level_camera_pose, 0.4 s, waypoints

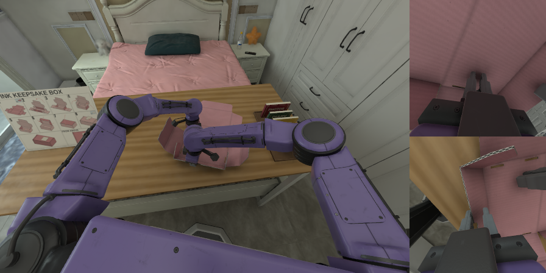R -50 618 318, -8 99 9, 23 -7 97, 25. L -70 664 461, -6 97 -25, 10 -24 -97, 12. Base. Head 10 53. Camera 682, 0 80 60, 100 0 0
R488654329492599509523493597025 L483666365494597475510476403012 B500500500 E500500

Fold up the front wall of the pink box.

R490653336474596507524499597012 L482668364493596474510474404012 B500500499
